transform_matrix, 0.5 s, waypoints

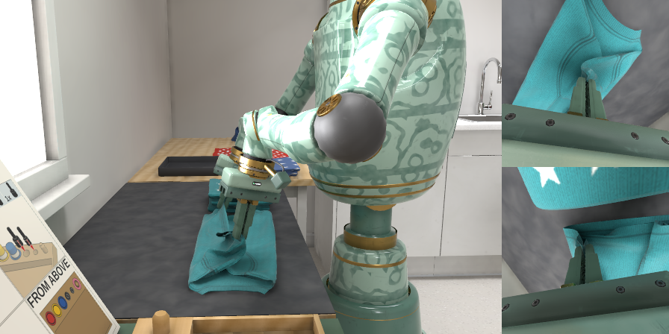R 358 -104 848, 39 1 -92, -92 0 -39, 4. L 319 196 876, 23 1 -97, 92 31 22, 3. Base. Camera 335 1067 1180, -4 -98 -20, -100 4 -1
right matrix: 0.007 -0.922 0.387 0.358 -1.000 -0.004 0.009 -0.104 -0.007 -0.387 -0.922 0.848; gripper: 0.004
left matrix: -0.306 0.924 0.228 0.319 0.950 0.313 0.009 0.196 -0.063 0.220 -0.974 0.876; gripper: 0.003
base: 0.000 0.000 0.000

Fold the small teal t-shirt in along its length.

right matrix: 0.008 -0.909 0.417 0.356 -1.000 -0.005 0.008 -0.105 -0.005 -0.417 -0.909 0.837; gripper: 0.006
left matrix: -0.365 0.895 0.255 0.310 0.927 0.376 0.008 0.196 -0.089 0.239 -0.967 0.845; gripper: 0.000
